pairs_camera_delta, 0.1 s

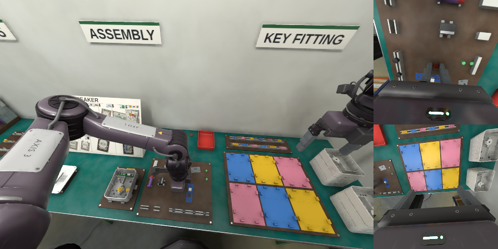R 393 70 406, 0 70 71, 99 8 -8, 110. L -28 269 614, 1 70 71, 9 -71 70, 19. Base. Camera 644, 0 -70 -71

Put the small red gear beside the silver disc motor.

R: position x=+0 y=+0 z=+0 rotation rx=-0.1 ry=+0.0 rz=+0.0 | L: position x=+0 y=+0 z=+0 rotation rx=+0.1 ry=+0.0 rz=+0.0 grip=-13 | base forward=+0 left=+0 turn_left=+0.0
